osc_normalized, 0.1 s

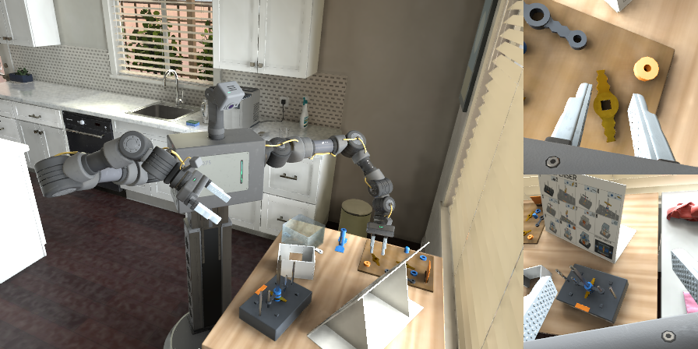R 505 -120 490, 41 71 -57, 86 -50 0, 110. L 369 626 57, 44 -34 -83, -61 -79 0, 36. Base. Camera 1372 -379 1016, -83 36 -42, 38 92 4

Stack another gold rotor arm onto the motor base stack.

[0.000, 0.000, 0.000, 0.000, 0.000, 0.000, -1.00, 0.000, 0.000, -0.054, 0.000, 0.000, 0.000, 0.34, 0.000, 0.000, 0.000]
